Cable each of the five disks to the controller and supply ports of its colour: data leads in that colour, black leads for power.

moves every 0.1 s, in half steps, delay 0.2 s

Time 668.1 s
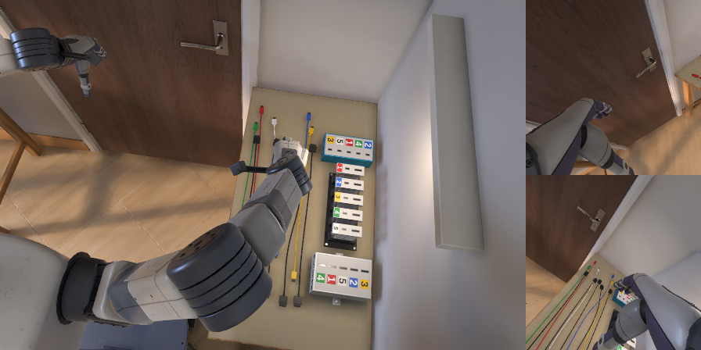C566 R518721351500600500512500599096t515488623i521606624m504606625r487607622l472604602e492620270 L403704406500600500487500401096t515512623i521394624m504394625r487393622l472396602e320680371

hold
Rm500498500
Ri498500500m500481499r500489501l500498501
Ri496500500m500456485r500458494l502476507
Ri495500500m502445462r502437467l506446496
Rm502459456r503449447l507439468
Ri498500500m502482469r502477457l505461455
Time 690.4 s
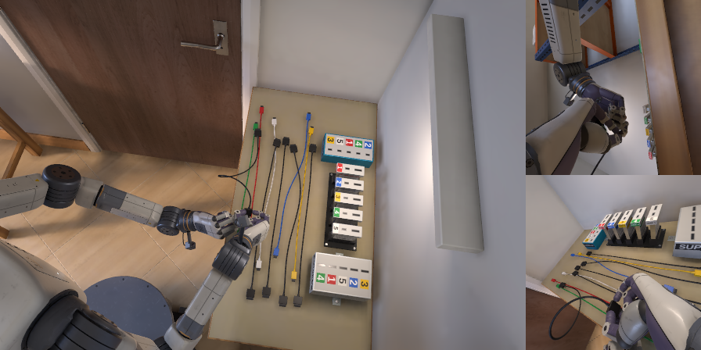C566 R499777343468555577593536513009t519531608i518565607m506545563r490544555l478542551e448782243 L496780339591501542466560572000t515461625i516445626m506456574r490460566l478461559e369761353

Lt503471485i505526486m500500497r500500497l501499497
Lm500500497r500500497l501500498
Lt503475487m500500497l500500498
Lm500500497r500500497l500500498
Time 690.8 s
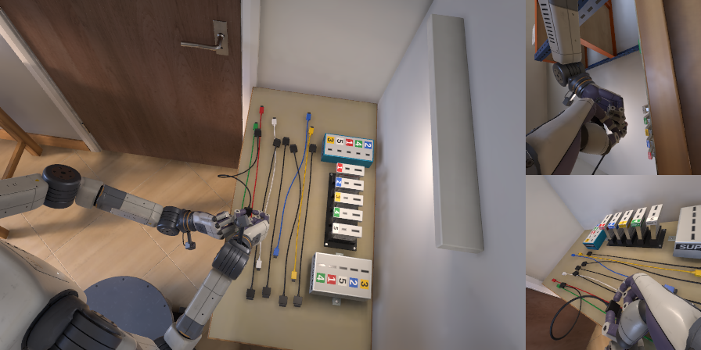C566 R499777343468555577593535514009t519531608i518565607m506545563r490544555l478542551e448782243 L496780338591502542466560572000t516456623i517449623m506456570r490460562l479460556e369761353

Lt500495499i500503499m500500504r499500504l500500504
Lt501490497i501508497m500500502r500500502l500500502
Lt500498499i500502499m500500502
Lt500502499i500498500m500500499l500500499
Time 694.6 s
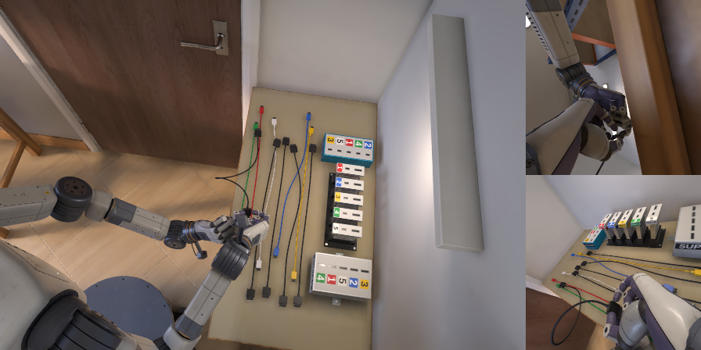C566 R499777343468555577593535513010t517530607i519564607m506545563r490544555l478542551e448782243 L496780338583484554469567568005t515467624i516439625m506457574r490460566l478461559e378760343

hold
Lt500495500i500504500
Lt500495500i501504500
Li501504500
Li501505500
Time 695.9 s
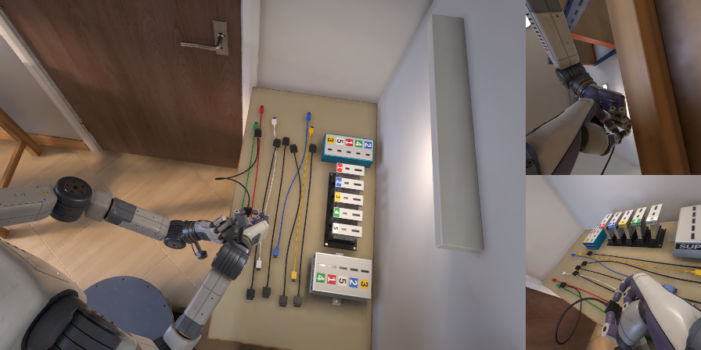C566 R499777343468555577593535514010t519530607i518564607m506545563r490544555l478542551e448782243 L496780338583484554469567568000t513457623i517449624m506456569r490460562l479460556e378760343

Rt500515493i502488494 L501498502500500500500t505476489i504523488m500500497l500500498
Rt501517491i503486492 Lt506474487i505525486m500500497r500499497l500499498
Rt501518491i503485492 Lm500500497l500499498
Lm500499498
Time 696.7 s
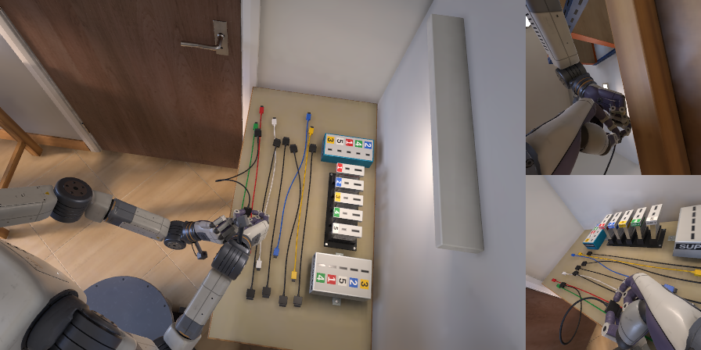C566 R499777343468555577593535513010t519530607i518564607m506545563r490544555l478542551e448782243 L495780338583484554469567567000t513458624i517449625m507457567r490460560l479460554e378760343

Li498490501m500500505r500500502l500500502
Rt500516492i503486493 Lm500500502r500500502
Rt500512494i502490495 Lm500500502r500500502
Rt499509496i501493497 Lr500500502l500500502
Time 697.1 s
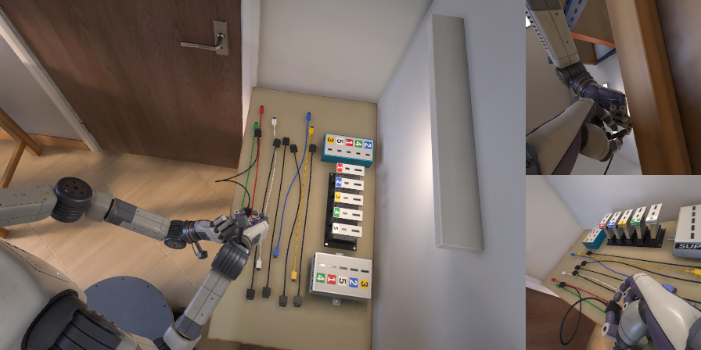C566 R499777343468555577593535513010t519530608i518564607m506545563r490544555l478542551e448782243 L496780338582484554469567567005t514467624i515439625m507457573r490460564l478460557e378760343

hold
Li500501500
Ll501501501
hold
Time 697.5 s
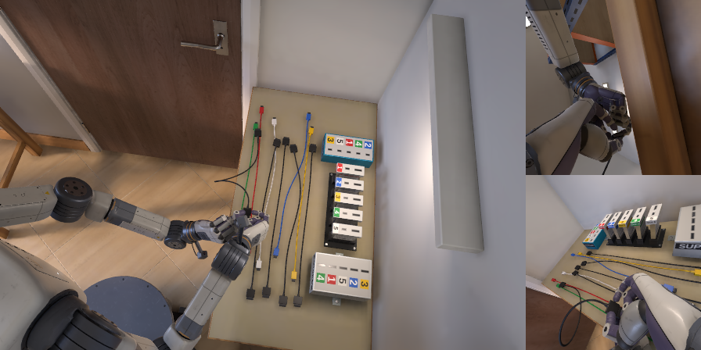C566 R499777343468555577593535513010t518530608i518564607m506545563r490544555l478542551e448782243 L496780338583484554469567567006t515468624i515438625m507457574r490460566l478460559e378760343

hold
hold
R499496503502504506500 L497496503501502504500t500498499i500503499
R498492505504508511500 L495490508502506510500t501492498i501509497m500500498r500499498l500500499e474500534
R497488510504512516500 L492484514503508514500t501497499i501503499m499500500r500499500l500499500e464498546
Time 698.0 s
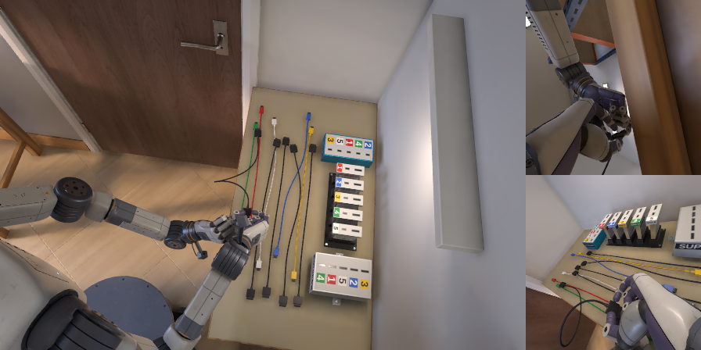C566 R499777343468555577593536513010t517530608i518564607m506545563r490544555l478542551e447782243 L496780338583484554469567567005t515468624i515439625m507457574r490460566l479461559e378760344

R496484512505514518500e504502516 L491478514503510514500t501491497i501509497m500500498r500500498l500499499e461494549
R496482512505516519500e513498506 L489476517506510515500t502485494i503515494m500500497r500500497l500500497e464488551
R497484510507516519500e507498508 L489476517506510515500t502483494i503516493l501500497e465486548
R497486508505514519500e498502518 L491478514504510516500t499510504i498489504m500500502r500500502l500500502e467486543
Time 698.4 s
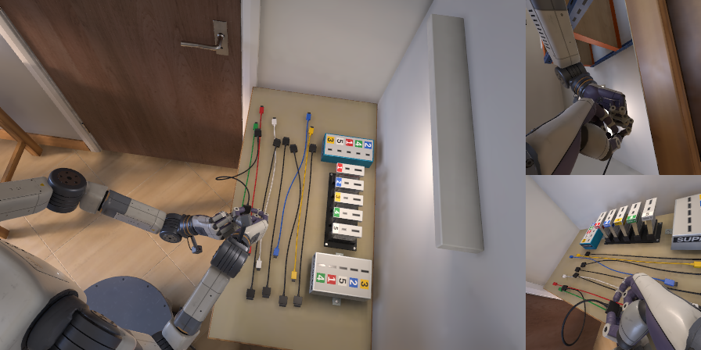C566 R498774345469548582589545507010t517530608i518564607m506545563r490544555l478542551e448783246 L494776340587490549467563571000t516460622i517447623m506457573r490460565l479460558e371759353

R495486508505512519500e501500514 L491478514503510514500t499511504r500500502l500500502e472484539
R495488508506510515500e510498503 L492482514504508511500t499510502i498489503e479484530
R498492507504508509500e511496496 L495488510503506507500i499494501r500500501l500500501
R501496502e507498497 L499494503
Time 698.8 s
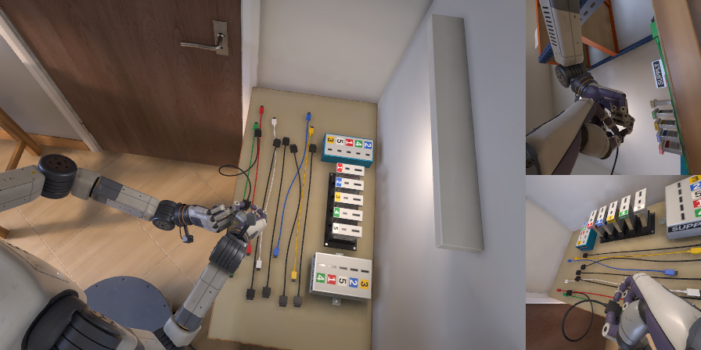C566 R497771347471541587583556501010t518530608i518564607m506545563r490544555l478542551e449782249 L492772343590498543466557575002t515466624i516440626m506457574r490460565l479461559e365756361

Re504500499 L500498500501502502500
Li499500500
Lt500499501i500501500
hold
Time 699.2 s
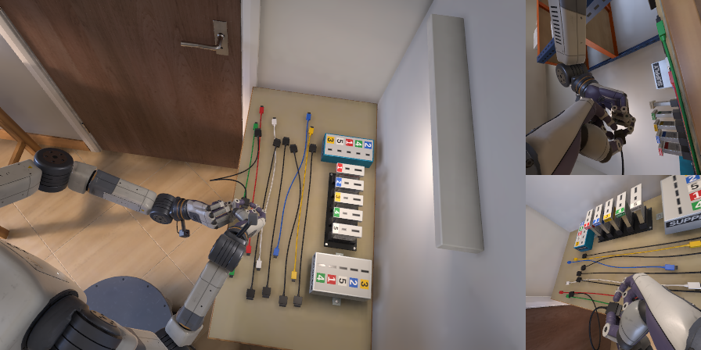C566 R497770348473539588581559499010t517530608i518564607m506545563r490544555l478542551e450782248 L492771344591500541466555576007t515468624i515437626m506456574r491460566l479461559e364755363

hold
hold
hold
L497500499
L495500498
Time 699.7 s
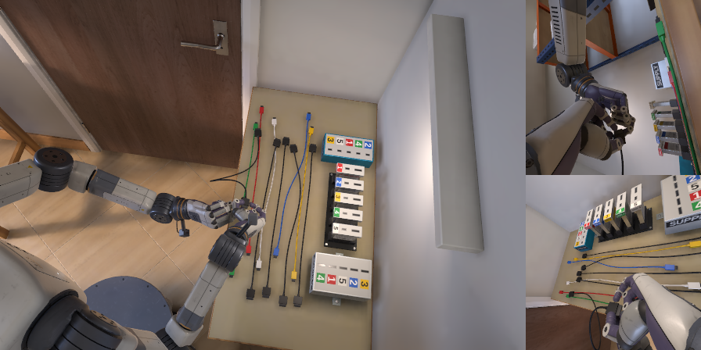C566 R497770348473539588581559499010t517530608i518564607m506545563r490544555l478542551e450782248 L492771344591500541466555576005t515467625i515438626m506456574r491460566l479461559e364755363

L494502496
L492502495
L488502492
Rt502509496 L486502492
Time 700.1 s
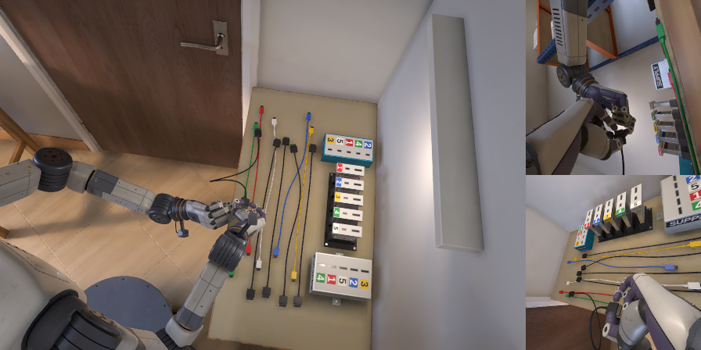C566 R497770348473539588581559499010t517530608i518564607m506545563r490544555l478542551e450782248 L491772343591500541466555576005t515467625i515438626m506456574r491460566l479461559e363756363

L486504492
L484504493
R499500498 L483502494
R498502494499500496500 L483502496
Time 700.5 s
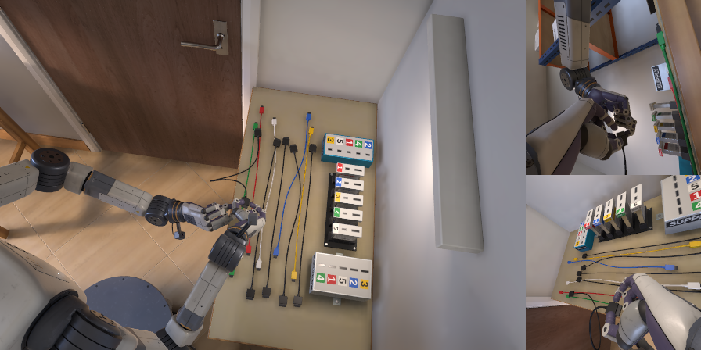C566 R497770348473539588581559499010t519530608i518564607m506545563r490544555l478542551e450782248 L488772342591500541466555576005t515467625i515438626m506456574r491460566l479461559e360757363

R498504490498500490500 L481502496502502499500
R499506486497498486500 L481504496503502501500t500505500i500495500
R498510479493496483500 L482502498t500506500i500493500
R498512473492496479500 L482504498
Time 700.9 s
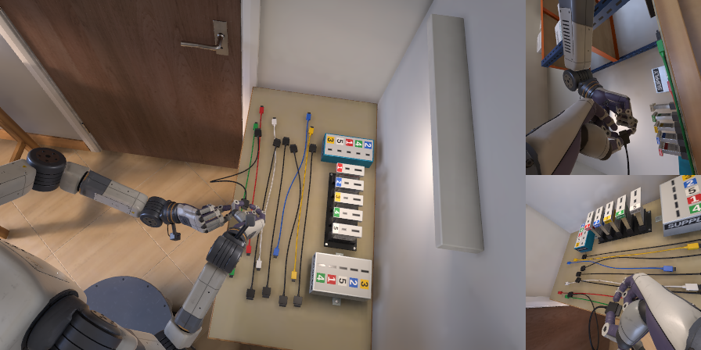C566 R497771346474542587584554499010t519530608i518564607m506545563r490544555l478542551e449782246 L484773341592500540466554577007t515468625i515437626m506456574r491460566l479461559e357758364

R498514468492496475500 L481504501502502499500
R497516465491496471500 L481504501
R496516461488496468500 L482502505503502501500
R496516461488496468500 L482502505503502501500
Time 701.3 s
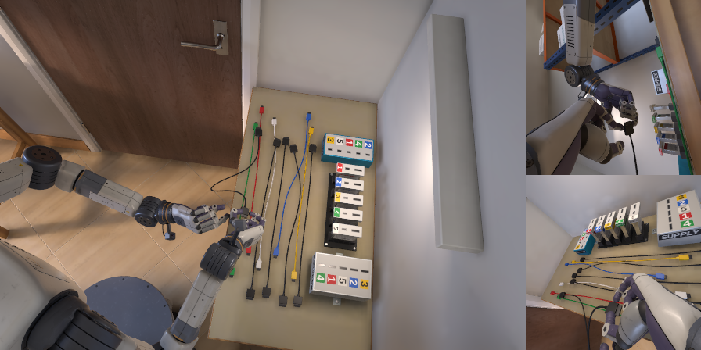C566 R497774340480551584592539499010t519530608i518564607m506545563r490544555l478542551e447782237 L481774341592500539467553578015t515473625i516431626m506456574r491460566l479461559e354758366

R496516461488496468500 L482502505
R496518461486494469500 L483504507502502499500
R496518461486496469500e487484445 L483504507504502500500
R496518461486496469500e484484448 L483504507504504500500
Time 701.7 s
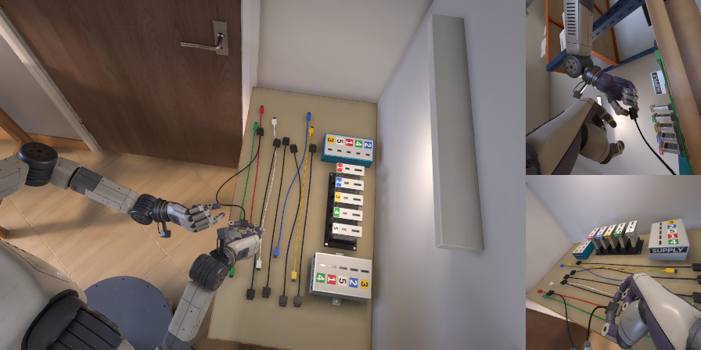C566 R496778332489562578598518499010t519530608i518564607m506545563r490544555l478542551e443780227 L477774342592499538468552579015t515473625i516431626m506456574r491460566l479461559e351757368

R496520461484496470500e477486453 L483504507504504500500
R495520459482498470500e475486458 L484504508504502499500
R495520459481500473500e475486463 L485506506504502499500
R495520459479500474500e472486468 L485506506506502500500
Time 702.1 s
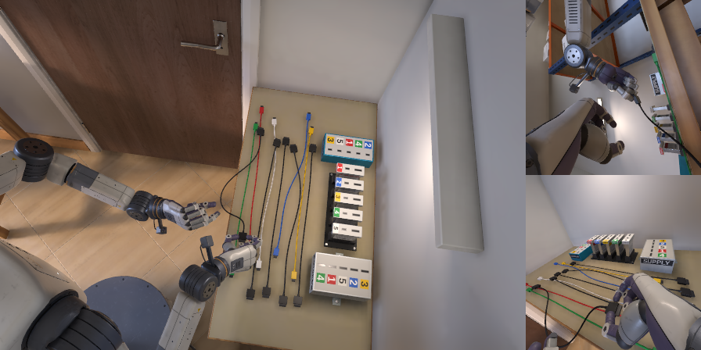C566 R496782323502571570600497501010t519530608i518564607m506545563r490544555l478542551e439777217 L474775343593498536469549581015t515473625i516431626m506456574r491460566l479461559e348755370

R496522461476502477500e473490476 L488506507506502500500
R494520464473504480500 L488506509506502498500
R493518466471508486500 L488508507507502497500
R494518468470510490500 L488508507508500499500
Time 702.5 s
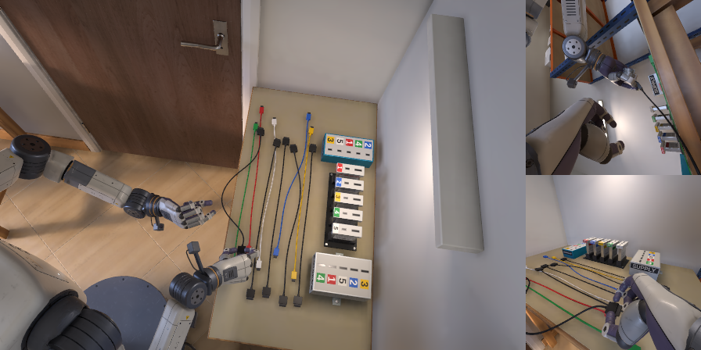C566 R495786315515581557598481502010t519530608i518564607m506545563r490544555l478542551e434775211 L471776344594496535471546584015t515473625i516431626m506456574r491460566l479461559e347754371

R496518474468512495500 L490510506508500499500
R497516475468514500500 L490508506507502497500
R498516477467516504500t500510495i501492496 L492508507507502497500
R496518478468516506500t500509496i501493497 L492508507508502499500
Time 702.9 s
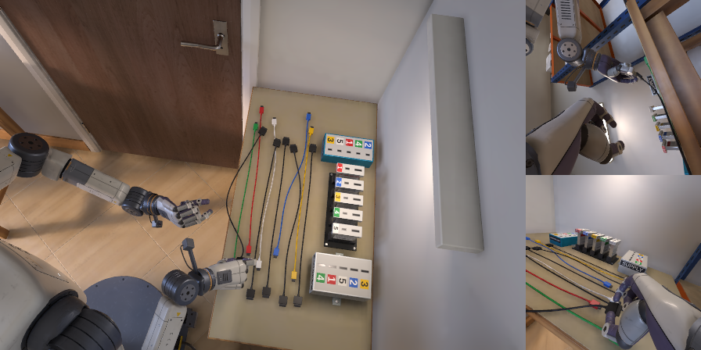C566 R494790308522590537597477498010t519530608i518564607m506545563r490544555l478542551e432777215 L469778346594493534472542586015t515473625i516431626m506456574r491460566l479461559e346753372

R497518475469514508500 L491508505508500499500
R496518474470514512500e514512535 L491508505507500497500
R497518471470512516500 L493508505507500497500
R499518470471510520500t500510495i501492496 L494508507507502497500
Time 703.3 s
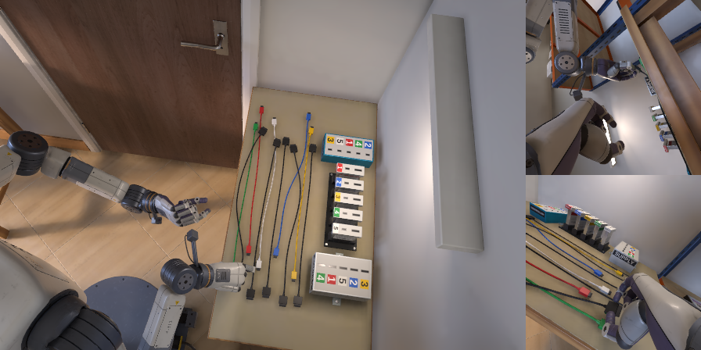C566 R493794302520597515598481493010t519530608i518564607m506545563r490544555l478542551e433780222 L467779347594489533473538589015t515473625i516431626m506456574r491460566l479461559e345752373

R502518471474508521500t500509496 L494508507507502497500
R500520472474506521500 L493508505507502497500
R501518476475506518500i501493497 L495508504508500499500
R501514480475504514500t499509496 L497506503506500500500
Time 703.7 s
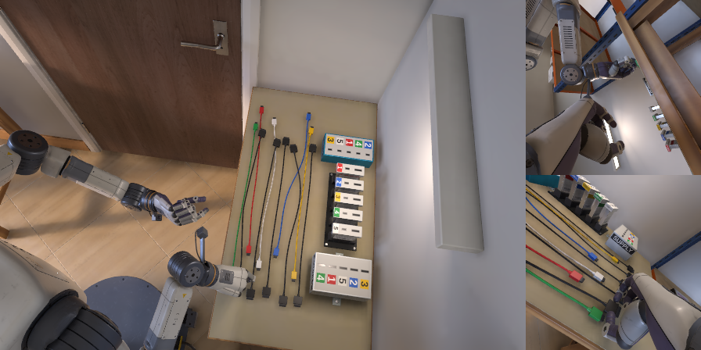C566 R493798296506600495599494489010t519530608i518564607m506545563r490544555l478542551e436781228 L466781348594486531475533591015t515473625i516431626m506456574r491460566l479461559e345752373

R501512485478504511500 L497506503504500499500
R498510490483502507500e504504520 L499504503504500499500
R499510492486500503500t500510495i502491495e499504515 L498504501504500499500
R500508494488500502500t500512495i502489495
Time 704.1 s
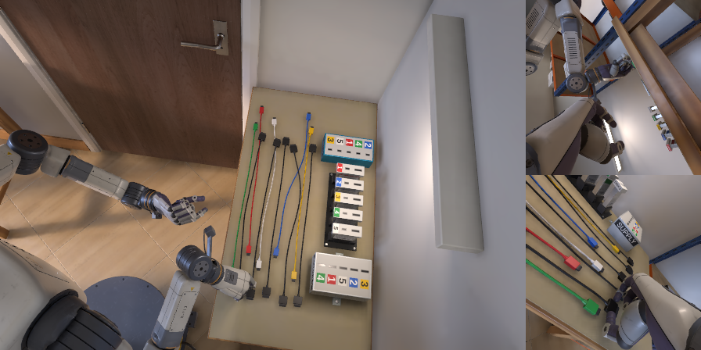C566 R492800292498598481599500487010t518530607i518565607m506545563r490544555l478542551e439782232 L465782349594484530475530592015t515473625i516431626m506456574r491460566l479461559e345752373

R500508494t500513494i502487494
Rt500515493i502486493
Rt501517492i503484492
hold
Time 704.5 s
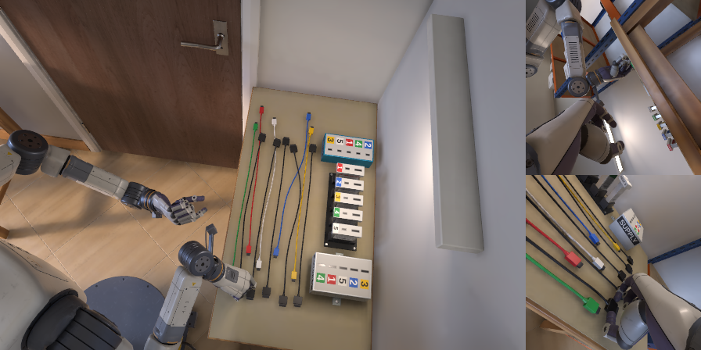C566 R492800292497597476599500487010t518530607i518565607m506545563r490544555l478542551e439783234 L465782349594483530476529592015t515473625i516431626m506456574r491460566l479461559e345752373

hold
Ri503484491
hold
hold
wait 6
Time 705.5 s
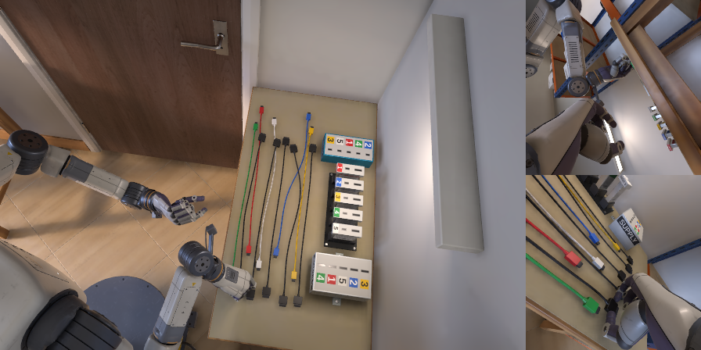C566 R492800291497597476599500487010t519530607i518565607m506545563r490544555l478542551e440783234 L465782349594483530475529592015t515473625i516431626m506456574r491460566l479461559e345752373

R499504498
R500502500t500513495i503487494
R501502502t500505498i501495498
Rt500499500i500501500
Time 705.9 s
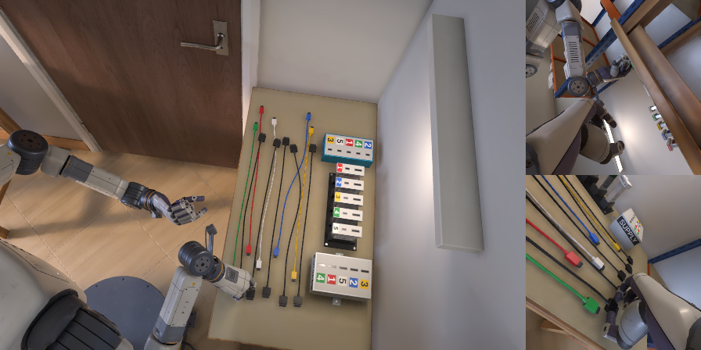C566 R492800291497597476599500487010t519530607i518565607m506545563r490544555l478542551e440783235 L465782349594483530475529592015t515473625i516431626m506456574r491460566l479461559e345752373

R500502500t500497500i499503500
Rt500494501i499506500
Rt499492500i499507501m500499505r500498504l500498504
Rt499495500i499507501m500499506r500497506l500499503
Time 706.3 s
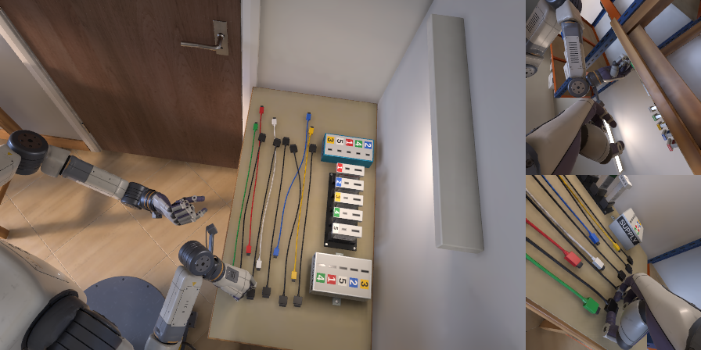C566 R492800292496597476599500487012t518528607i518566607m506545563r490544555l478542551e440783235 L465782349594483530475529592015t515473625i516431626m506456574r491460566l479461559e345752373

Rt499498499i499506501m500500507r500498507l501498506
Ri499505501m500500506
R506500504500508500500t499500500m500500505r500501503l500500503
R509500507500514500500r500500502l500500502
